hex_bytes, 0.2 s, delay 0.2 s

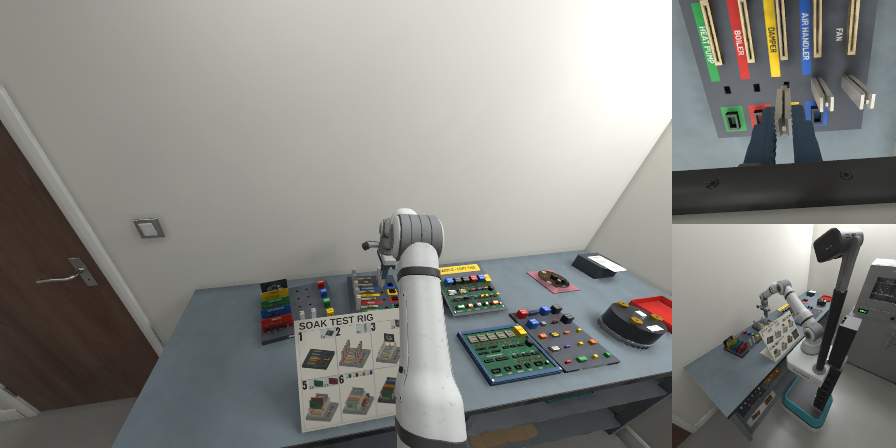R 201 650 720, -1 100 0, -6 0 100, 13. Base. Camera 791, 0 49 87, 100 0 0

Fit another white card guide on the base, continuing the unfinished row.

7FB7FD80A800800800FFF800800800
